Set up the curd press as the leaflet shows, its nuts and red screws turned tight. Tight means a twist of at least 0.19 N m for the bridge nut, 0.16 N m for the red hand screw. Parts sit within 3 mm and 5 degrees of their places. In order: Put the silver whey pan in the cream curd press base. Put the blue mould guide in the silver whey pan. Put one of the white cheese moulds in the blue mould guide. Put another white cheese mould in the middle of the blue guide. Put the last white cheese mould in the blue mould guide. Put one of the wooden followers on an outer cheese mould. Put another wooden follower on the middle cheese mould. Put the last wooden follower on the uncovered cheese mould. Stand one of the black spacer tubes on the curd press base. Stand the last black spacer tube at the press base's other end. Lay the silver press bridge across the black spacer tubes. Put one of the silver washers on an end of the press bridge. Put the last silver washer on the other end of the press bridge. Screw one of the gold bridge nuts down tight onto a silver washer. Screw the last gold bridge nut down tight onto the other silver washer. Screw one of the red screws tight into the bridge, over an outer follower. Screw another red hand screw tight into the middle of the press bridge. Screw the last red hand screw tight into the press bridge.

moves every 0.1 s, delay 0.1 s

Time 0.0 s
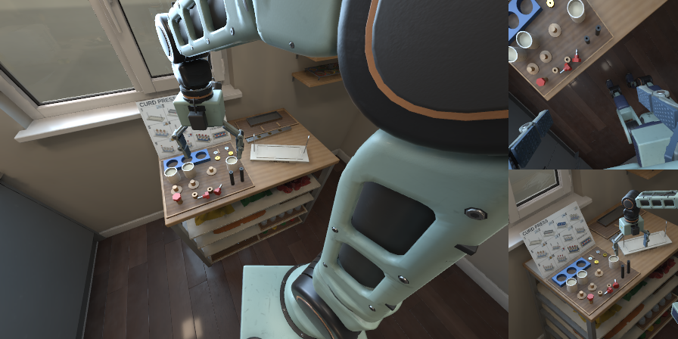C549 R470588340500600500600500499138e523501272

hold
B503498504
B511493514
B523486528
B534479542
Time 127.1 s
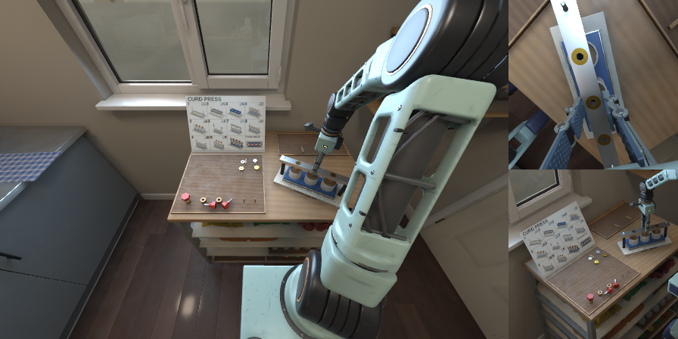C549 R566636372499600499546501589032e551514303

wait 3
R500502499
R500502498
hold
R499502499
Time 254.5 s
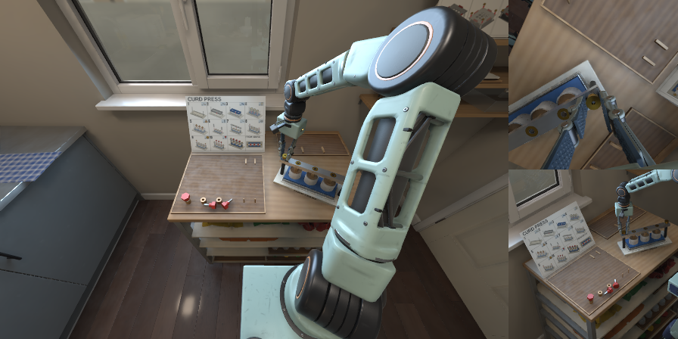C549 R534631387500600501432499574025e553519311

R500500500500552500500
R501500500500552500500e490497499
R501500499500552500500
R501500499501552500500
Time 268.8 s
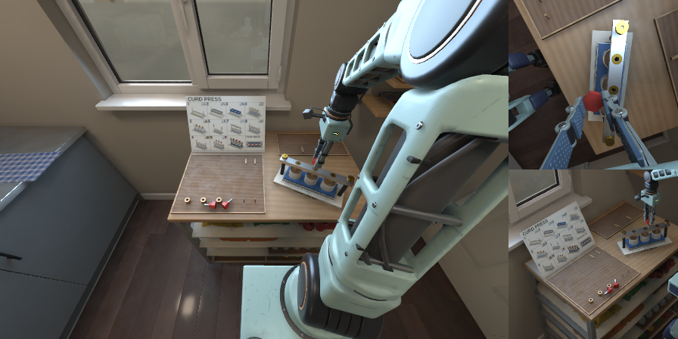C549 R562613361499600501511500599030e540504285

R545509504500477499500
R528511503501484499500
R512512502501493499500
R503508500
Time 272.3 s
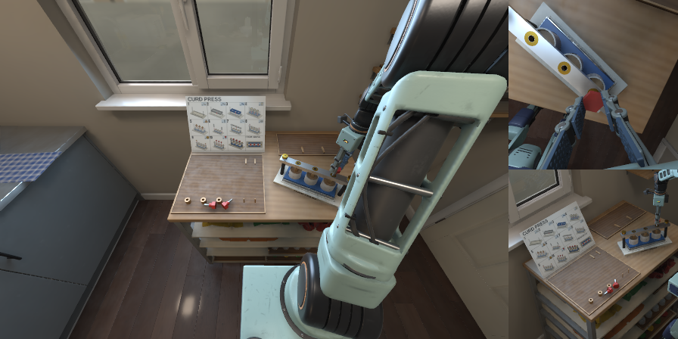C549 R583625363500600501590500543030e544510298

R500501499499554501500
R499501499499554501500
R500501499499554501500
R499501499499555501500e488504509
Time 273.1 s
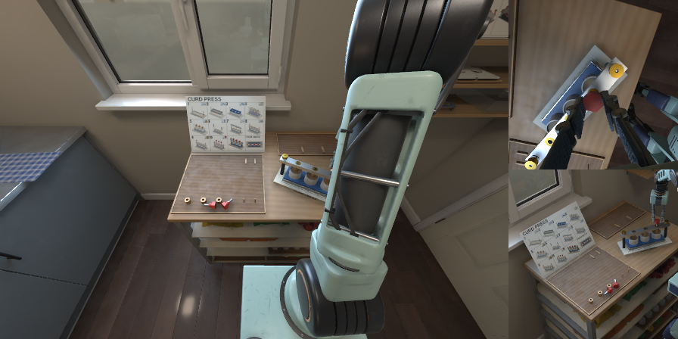C549 R583626363500600501539501408030e536511302

R499501499500553501500
R499501499500553501500
R499501499499554501500
R499501499499555500500e483509512
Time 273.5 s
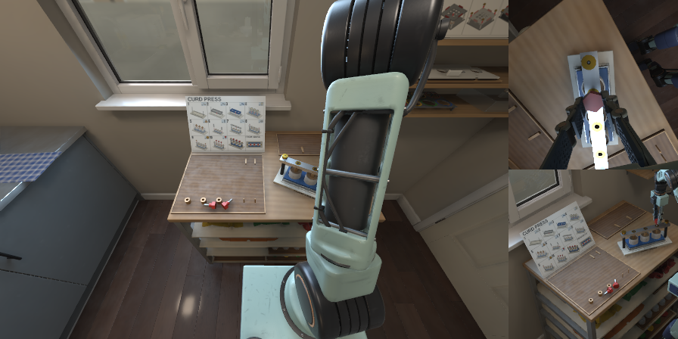C549 R583626363500600501460501409030e531513306

R499501499499555500500
R499501499499555501500
R499501499499555501500
R499501499499554500500
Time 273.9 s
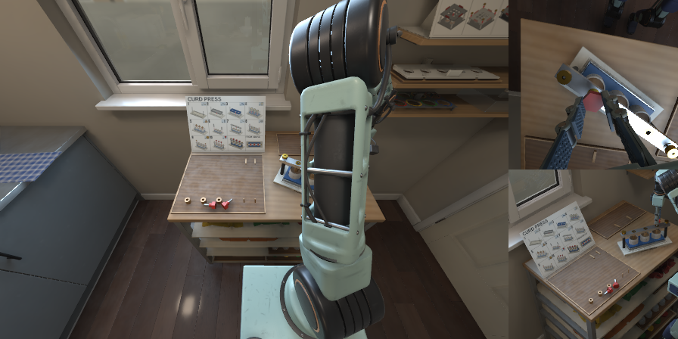C549 R583626363500600501405500468030e524517310

R499501499499550501513
R500501499499532501500
R500501499499512500500
hold
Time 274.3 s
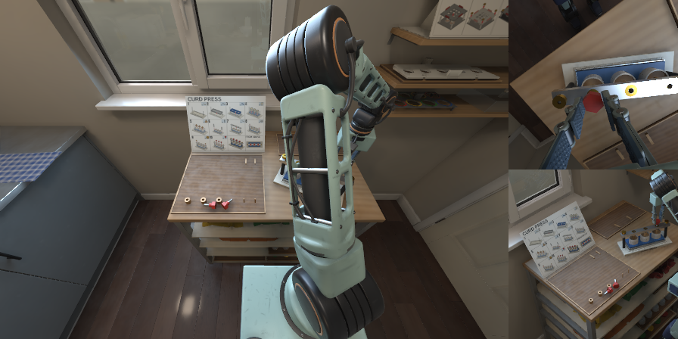C549 R582626363499600501406499534037e518521314

R500500500500496500500
R500500500500477500500
R500500500500456500500
R500500500500447501500
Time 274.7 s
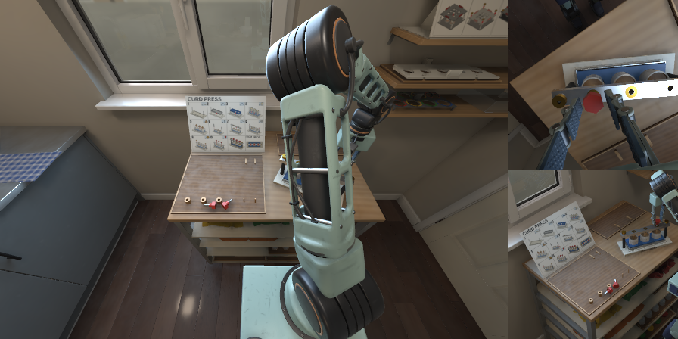C549 R583626362500600500403500522043e519520314

R501500500501445500500
R500500500501445500500e514491490
R499499500500445500500
R500500501500445500500
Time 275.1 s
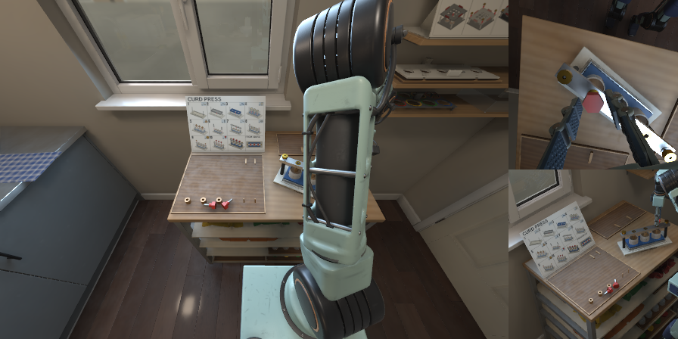C549 R582626363500600501416500445043e526516309

R501500500501446500500
R500500499500446500500
R499500500500446500500
R500500501500445500500
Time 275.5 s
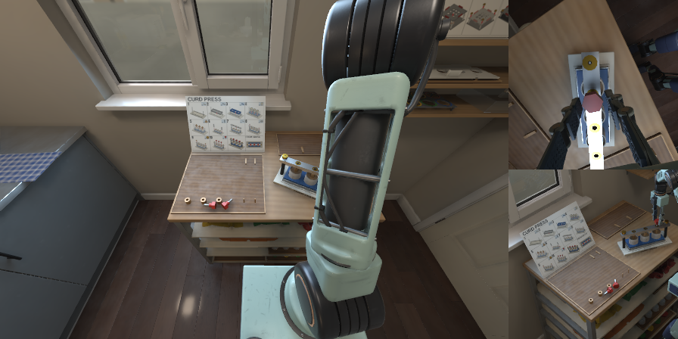C549 R582626362500600500484500401043e532513305

R501500500500445500500
R500500500500446501500
R500500500500445501500
R500500500501445500500
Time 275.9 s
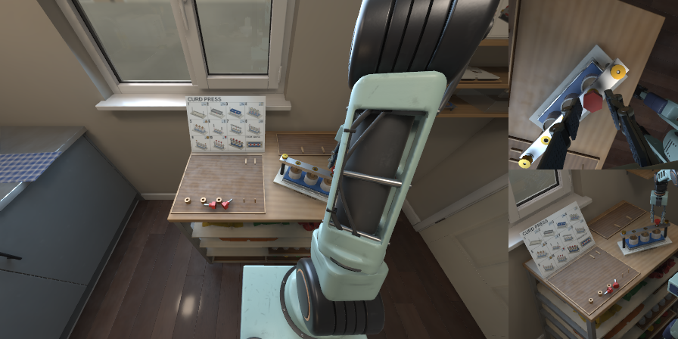C549 R583626363500600500561501421043e538511302

R500500500501446500500
R500500500500446500500
R500500500500445500500
R500500500500446500500e505499496
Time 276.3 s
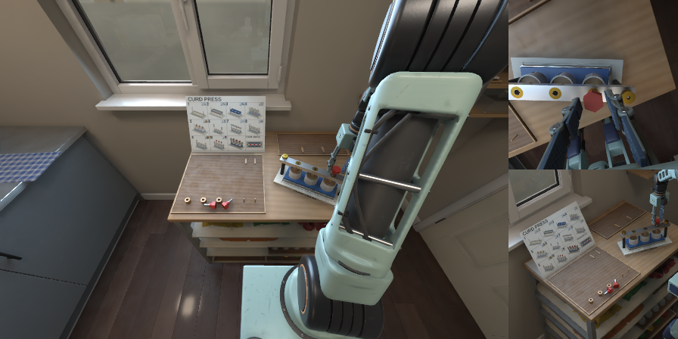C549 R583626363499600501600501492043e543510300

R500500500500446500500
R499500500500445500500
R500500500501446500500
R500500500501446500500
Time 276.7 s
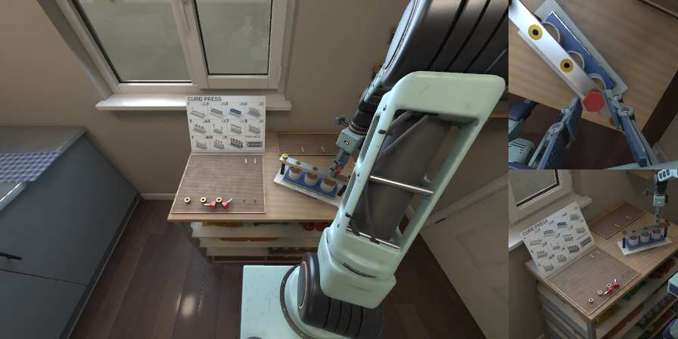C549 R582626363500600500574500567043e546510298

R500500500500445500500
R500500500500446500500
R500500500500449500500
R500499500500468500500
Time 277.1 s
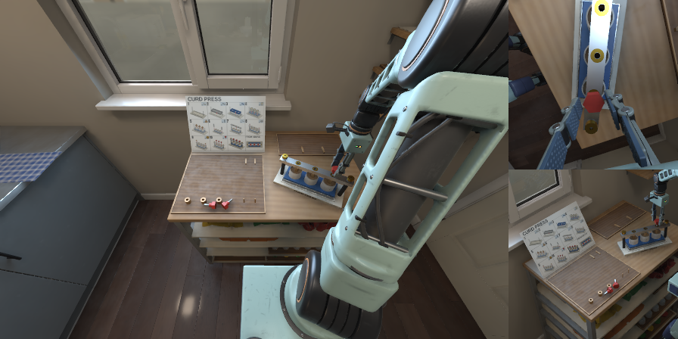C549 R582626363500600500502500600043e550510296

R500500500500489500500
hold
hold
R500500500500500500477
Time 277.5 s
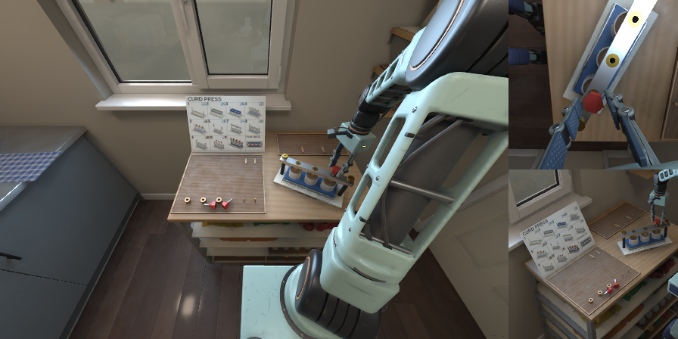C549 R582626363500600500473500596043e551510295

hold
hold
hold
hold
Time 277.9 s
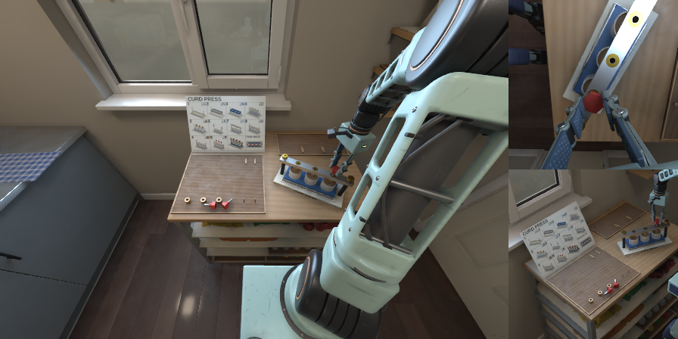C549 R582626363500600500473500596031e551510295

hold
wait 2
R500499500500523500500
R500499500500545500500
R500499499500553500500
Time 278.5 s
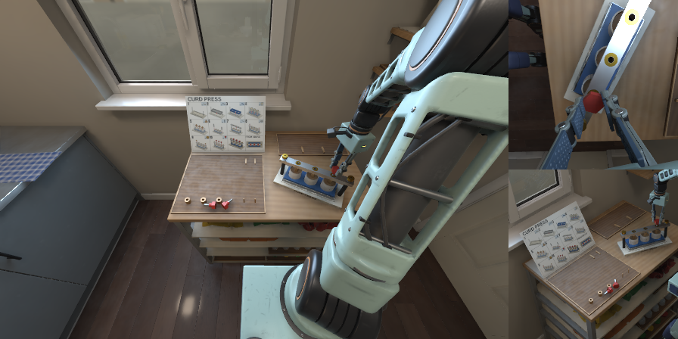C549 R582626363500600500487500599030e550510295

R500499499500554500500
R500499499500554500500
R500499499500555500500
R500499499499554500500e489501506
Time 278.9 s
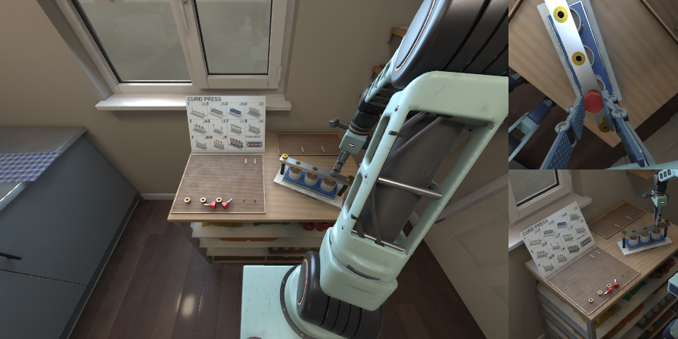C549 R582626363500600501562500578030e547510297

R500499498499555500500
R500499498500554500500
R500499498499554501500
R499499498499555501500
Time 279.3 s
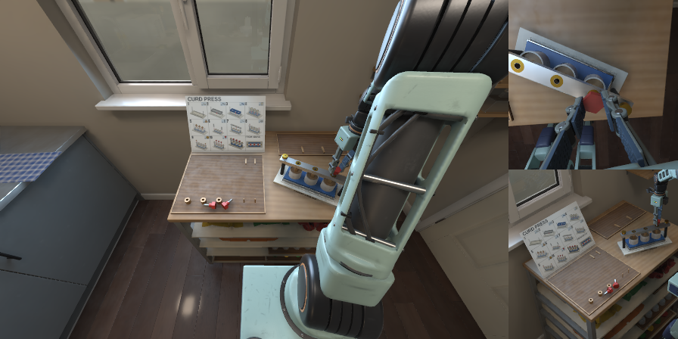C549 R583627363500600501600500508030e543510299

R499499498499555500500
R499499498499554501500
R499499498499554501500
R499499498499555501500
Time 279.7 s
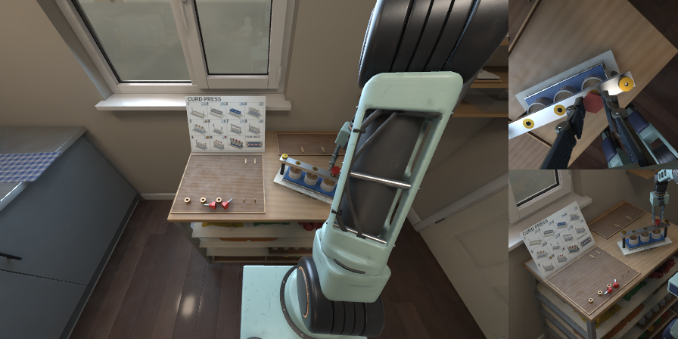C549 R583627363500600501574501433030e539511301

R498499499499554501500e486504508
R498499499499554501500
R498499499499555500500
R498499499500555500500
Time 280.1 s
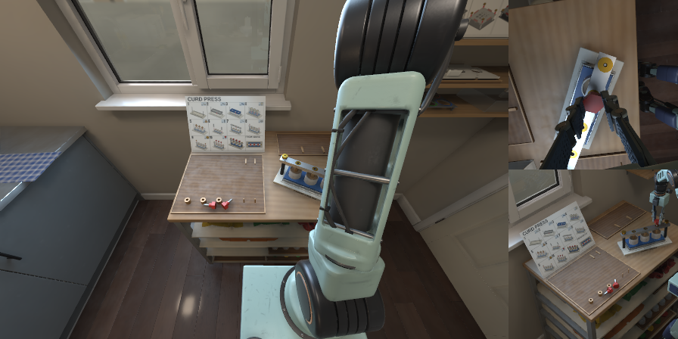C549 R583627363500600501502501400030e534513304

R498499499500555500500
R498499500499555501500
R499499500500555501500
R499499500499554500500e482510512
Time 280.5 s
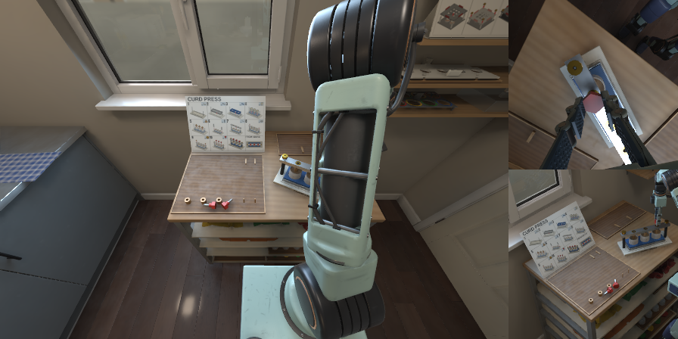C549 R583627363500600501428500431030e528515308

R499499500499555500500
R499499500499555500500
R499499500499551500513
R500499500500532500500
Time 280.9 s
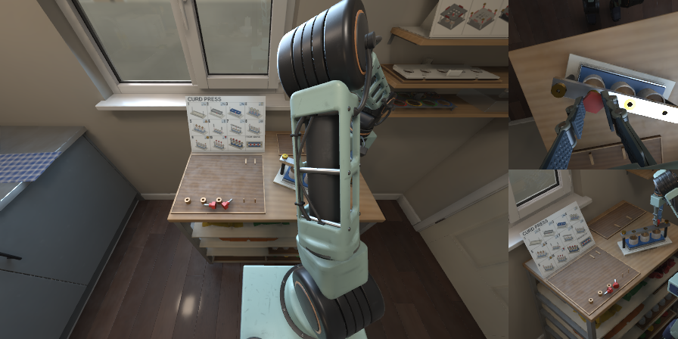C549 R582627362500600501400500506030e521519313

R500499500
hold
R500500500499496500500
R500500500499477500500
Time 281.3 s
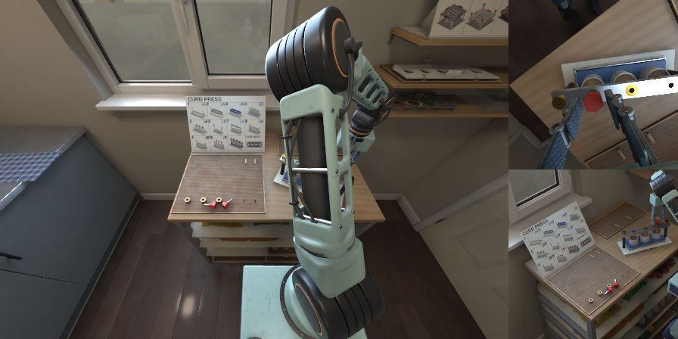C549 R582627363500600501406499533043e518521314

R500500500500456500500
R500500499500447500500
R500500499500446500500
R500500500500446500500
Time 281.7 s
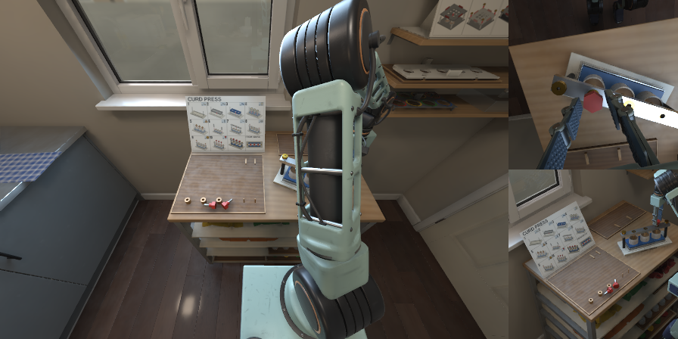C549 R582627363500600500402500480043e523518311

R500500500500445501500
R500500500501445501500e513494492
R500500501501446500500
R500500500500445500500
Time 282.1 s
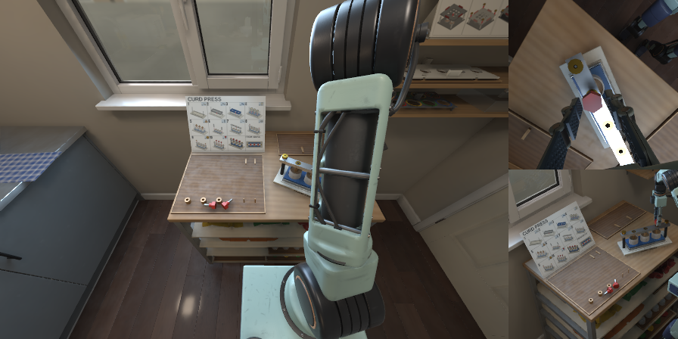C549 R582627363499600501448500415043e530514307

R500499500500445500500
R500500500501446500500
R500500500501446500500
R500500500500445500500
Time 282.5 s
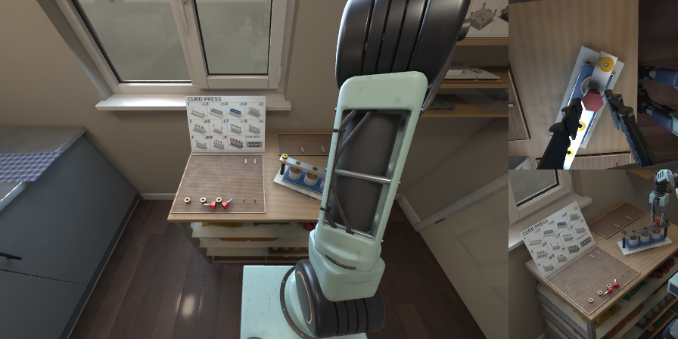C549 R582627363500600501527501404043e535512304

R500499500500445500500
R500500500500446500500
R500500500500446500500
R500500500500446500500
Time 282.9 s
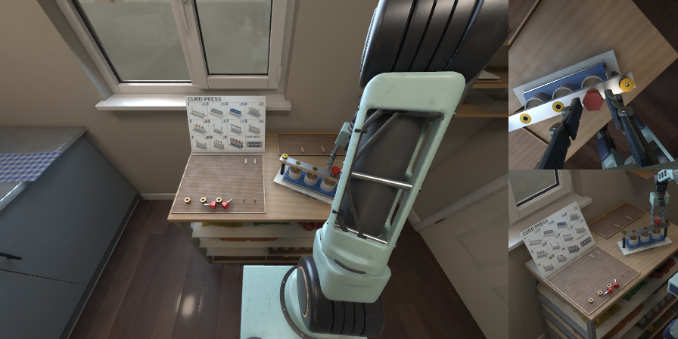C549 R582627363500600501589501455043e540511301

R500500500500446500500
R500500500500446500500
R500500500500446500500
R500500500500445500500
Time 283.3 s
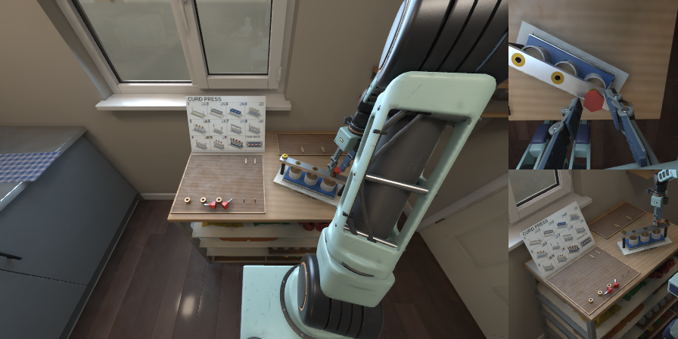C549 R582627363500600500594500534043e545510299

R500500500500446501500
R500500500501446501500
R500500500501446500500e505499497
R500500500500446500500
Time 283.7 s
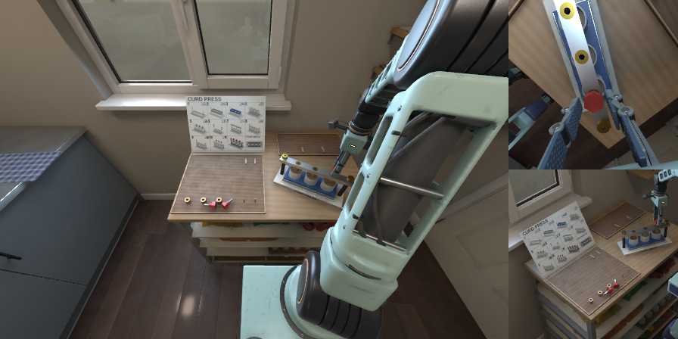C549 R583627363499600500538500592043e549510297

R499500500500449500500
R500500500500469500500
R500500500501489500500
R500500500500498500500
